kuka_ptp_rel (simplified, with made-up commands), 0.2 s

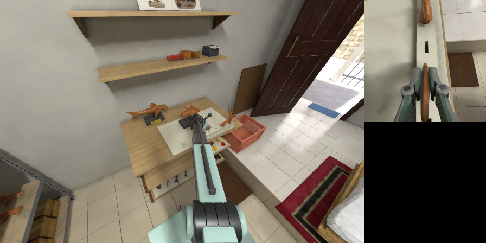R joints 29 81 83 83 -44 -62 -104, 598 -457 111, 2 -71 -71, -100 -1 -2, 11. Torso joints 680. Base. Camera 28 130 877, 65 -36 -67, -48 -88 0

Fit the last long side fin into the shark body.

PTP_REL {A1 -0.17, A2 -0.42, A3 -3.5, A4 -3.5, A5 -0.31, A6 4.35, A7 5.38}
GRIP(0.3)
